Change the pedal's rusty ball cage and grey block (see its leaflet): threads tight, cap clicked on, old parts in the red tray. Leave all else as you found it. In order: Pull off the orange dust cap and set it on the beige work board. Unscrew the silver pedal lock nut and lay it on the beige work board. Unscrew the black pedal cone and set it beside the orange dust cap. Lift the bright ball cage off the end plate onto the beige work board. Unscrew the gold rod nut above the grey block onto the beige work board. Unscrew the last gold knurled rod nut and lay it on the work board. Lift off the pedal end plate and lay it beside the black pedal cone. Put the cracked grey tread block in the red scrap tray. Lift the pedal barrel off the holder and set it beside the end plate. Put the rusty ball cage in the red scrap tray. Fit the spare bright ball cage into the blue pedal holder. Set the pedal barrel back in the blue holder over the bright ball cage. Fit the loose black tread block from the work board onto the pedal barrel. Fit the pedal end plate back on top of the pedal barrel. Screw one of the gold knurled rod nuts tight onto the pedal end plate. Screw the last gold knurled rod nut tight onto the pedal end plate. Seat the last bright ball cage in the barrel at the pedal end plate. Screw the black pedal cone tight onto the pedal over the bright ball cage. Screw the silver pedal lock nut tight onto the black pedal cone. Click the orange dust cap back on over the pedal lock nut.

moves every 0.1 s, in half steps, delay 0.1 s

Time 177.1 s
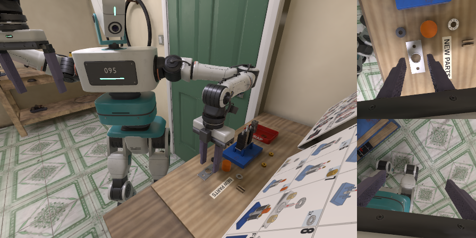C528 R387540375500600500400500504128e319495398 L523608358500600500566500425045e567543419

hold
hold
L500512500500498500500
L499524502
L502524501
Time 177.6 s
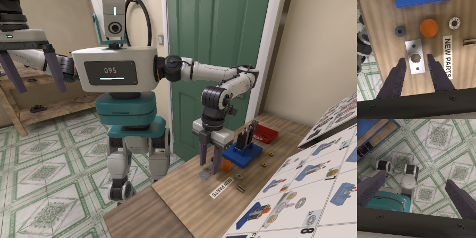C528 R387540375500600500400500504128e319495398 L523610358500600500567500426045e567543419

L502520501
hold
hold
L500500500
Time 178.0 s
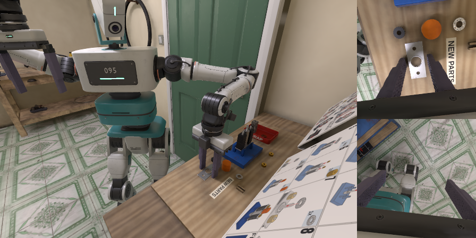C528 R387540375500600500400500504128e319495398 L523613358500600500567500426045e567543419

L500500500500500500460
L500500500500500500460
L500500500500500500460
hold
L500500500500500500490
L500500500500500500490
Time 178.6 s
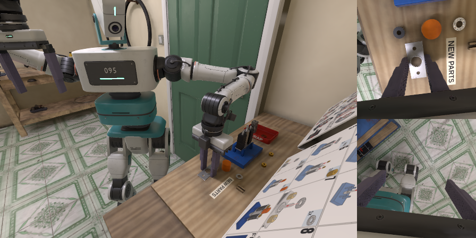C528 R387540375500600500400500504128e319495398 L523613358500600500567500426034e567543419

L500500500500500500490
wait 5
L500472500
L502444501
L509426505
L517420511
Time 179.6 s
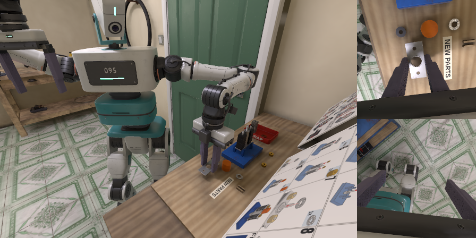C528 R387540375500600500400500504128e319495398 L524603358500600500567500426034e567541420

L537420525
L556422535
L567424541
L570428544500502500500e498444576
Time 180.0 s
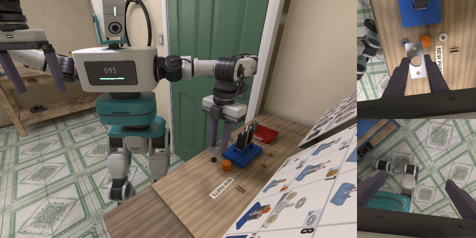C528 R387540375500600500400500504128e319495398 L535586365500600500567500426034e569529432

L572434545
L576444549
L582460551
L581476550
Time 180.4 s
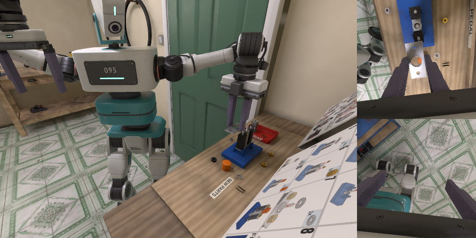C528 R387540375500600500400500504128e319495398 L552573376499600499566500425034e566519449

L564502539501502498500
L543524527
L523538513
L507538503
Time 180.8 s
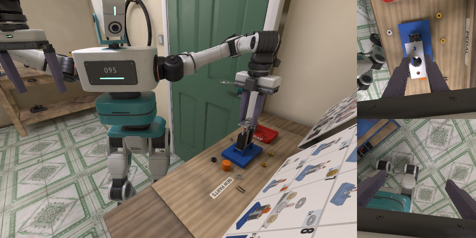C528 R387540375500600500400500504128e319495398 L562577382500600500566500425034e563515457

L500524500
hold
L500502500
L500500500
L500502500
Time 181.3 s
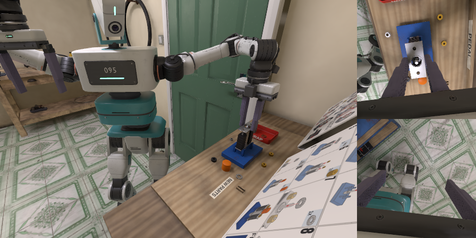C528 R387540375500600500400500504128e319495398 L562581382500600500566500425034e563515457

L500512500
L500522500
L498522499
L500518500
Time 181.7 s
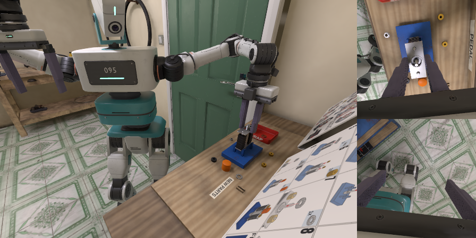C528 R387540375500600500400500504128e319495398 L562584382500600500566500425034e563515457

L500510500
hold
hold
L500500500500500500511
hold
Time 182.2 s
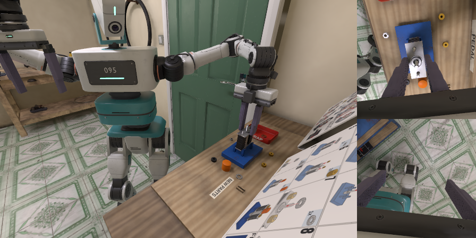C528 R387540375500600500400500504128e319495398 L562585382500600500566500425034e563515457

hold
hold
hold
hold
L500476500
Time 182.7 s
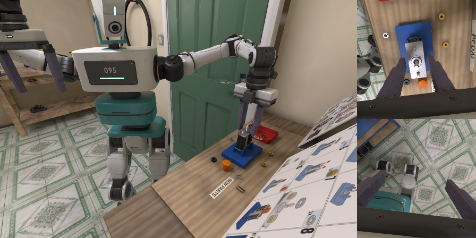C528 R387540375500600500400500504128e319495398 L562585382500600500566500425045e563515457

L500454500500496500500
L504452498500482500500
L514462499500464500475
L542478496500446500500
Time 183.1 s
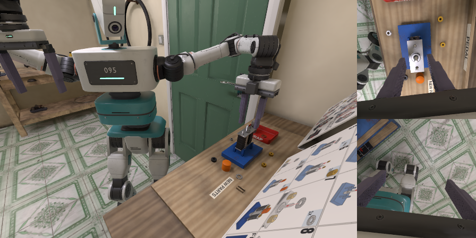C528 R387540375500600500400500504128e319495398 L563576382500600500575500434045e563515457

L571492496500434500500
L579502495500430500500
L575510494500430500500e507506482
L563524495500430500500
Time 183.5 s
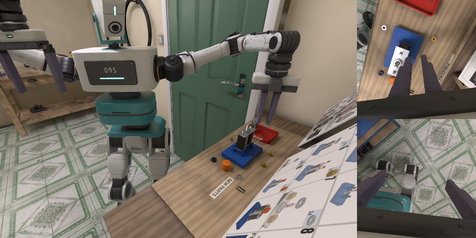C528 R387540375500600500400500504128e319495398 L579576381500600500598500480020e563514454

L554540497500430500500
L544560497501430498500
L534576496500430497500
L523590498500430497500
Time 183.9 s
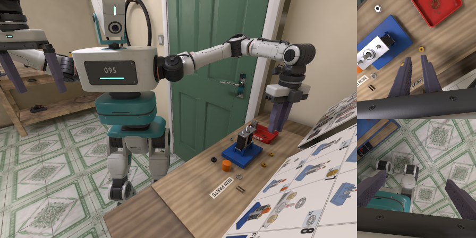C528 R387540375500600500400500504128e319495398 L589588380500600500594500533020e565516451

L514594499500430500500
L506580499500432500500
L503556500498440499500
L500530500498464499500
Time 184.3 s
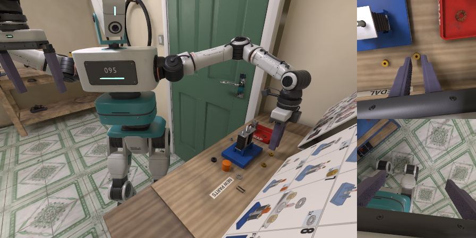C528 R387540375500600500400500504128e319495398 L591606380500600500567500574020e566517448

hold
hold
hold
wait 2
L500512500
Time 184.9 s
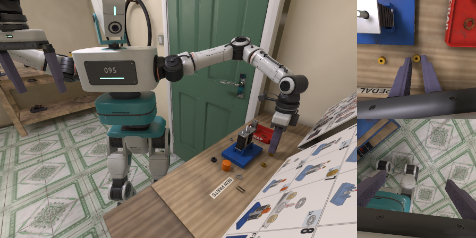C528 R387540375500600500400500504128e319495398 L591607380500600500563500578020e566517448

L501526498
L501528498
L500522500
L499512502
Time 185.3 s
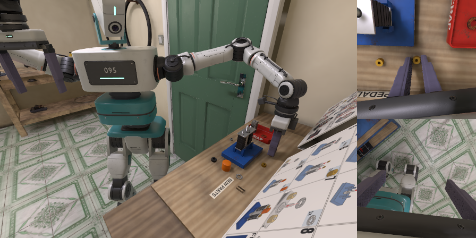C528 R387540375500600500400500504128e319495398 L591611380500600500563500578020e566518446

hold
hold
L500500500500500500480
hold
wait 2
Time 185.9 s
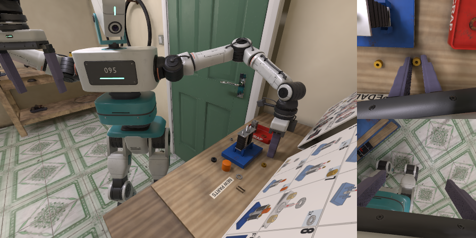C528 R387540375500600500400500504128e319495398 L591612380500600500563500578016e566519446

hold
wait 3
L497472500500484500500
L490442500500464500500
L473418499500442500500
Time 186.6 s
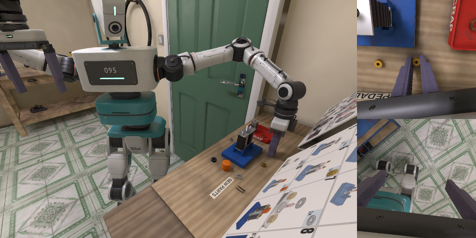C528 R387540375500600500400500504128e319495398 L590608380500600500556500583015e566517448

L454408496502424501500
L444404496502418501500
L441406496500416500500
L437408495499416502500e489478514
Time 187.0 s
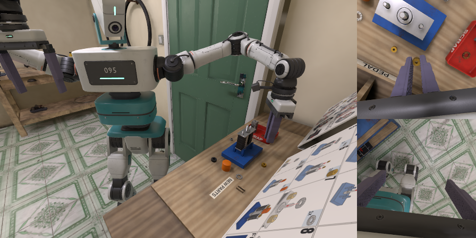C528 R387540375500600500400500504128e319495398 L580588379501600500504500600015e563510452

L433414497500416503500e491480508
L424432495500416503500
L420454494500416503500
L434484495500420500500
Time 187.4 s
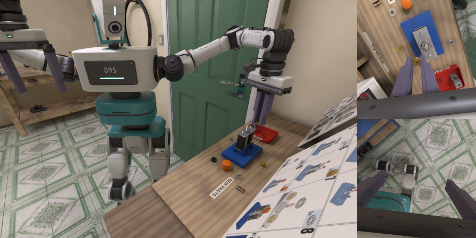C528 R387540375500600500400500504128e319495398 L565572378501600500444500583015e560505453

L454508496499428502500
L477512497499456502500
L494504498499484502500
hold
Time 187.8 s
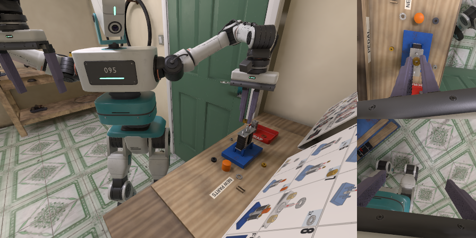C528 R387540375500600500400500504128e319495398 L556572378501600500415500553015e559502453

hold
L502522501
L502544501
L500546500
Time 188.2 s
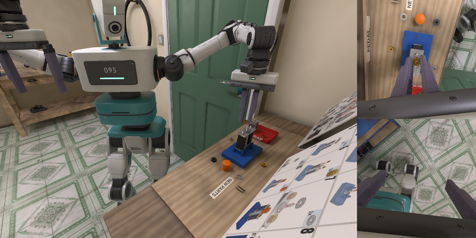C528 R387540375500600500400500504128e319495398 L556575378500600500415500552015e559502453

L500536500
L500528500
L500522500
L500512500
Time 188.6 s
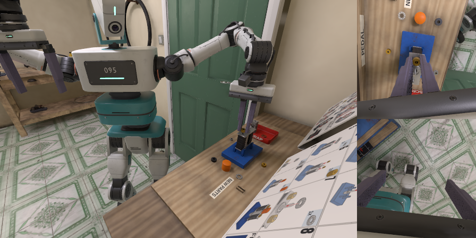C528 R387540375500600500400500504128e319495398 L556582378500600500415500552015e560503452

hold
hold
L500502500500502500500
L500502500500512500500
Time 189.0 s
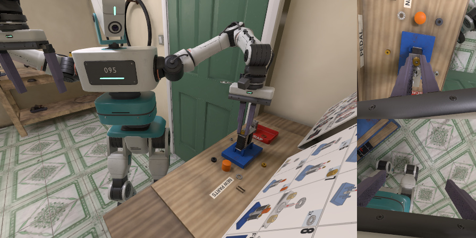C528 R387540375500600500400500504128e319495398 L556583378500600500415500553015e560503452

L500502500500550500500
L500502500500586500500
L502502501500604500500
L503502500500608500500
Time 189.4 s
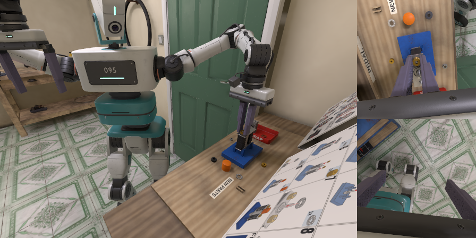C528 R387540375500600500400500504128e319495398 L556583378500600500454500589015e561506452

L501502498500608500500
L501502498501606498500
L500502500500606500500
L500502500500608500500
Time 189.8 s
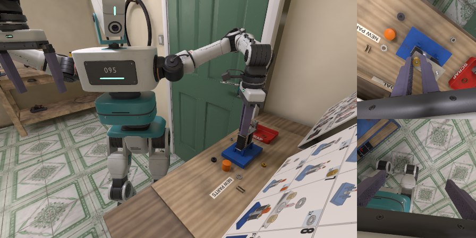C528 R387540375500600500400500504128e319495398 L556583378500600500532500595015e563510452

L500502500500608500500
L501502498500606500500e506520502
L501502498500606500500
L500502500500606500500
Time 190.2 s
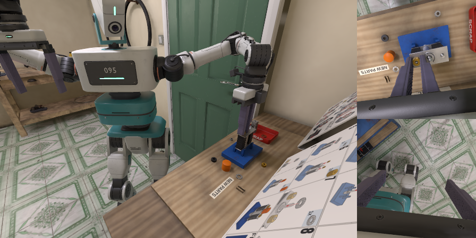C528 R387540375500600500400500504128e319495398 L556583378500600500591500542015e564514452

L500502500500606500500
L500502500500606500500
L502502501500606500500
L502502501500606500500
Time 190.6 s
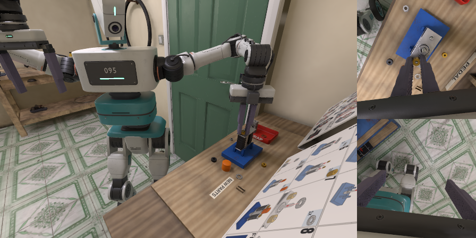C528 R387540375500600500400500504128e319495398 L556583378500600500594500465015e564516452

L500502500500606500500
L501502498500606500500
L501500498500606500500e504516501
L500500500500608500500
